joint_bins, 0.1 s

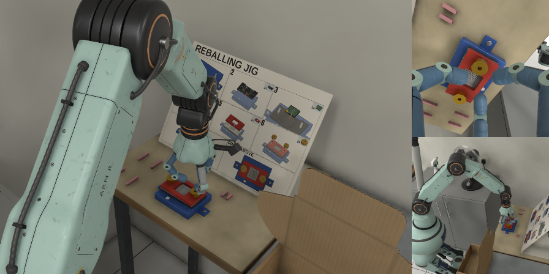R joints 2 31 97 0 41 -159, 513 -16 881, 4 -1 -100, -93 37 -4, 33, tips 0 -25 132, 21 12 133, -21 12 133. Torso joints 255. Camera -254 -265 1608, 77 23 -59, 31 -95 4

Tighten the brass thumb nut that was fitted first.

128 131 126 129 129 122 59 128 128 128 128 128 128 128 128 128 128
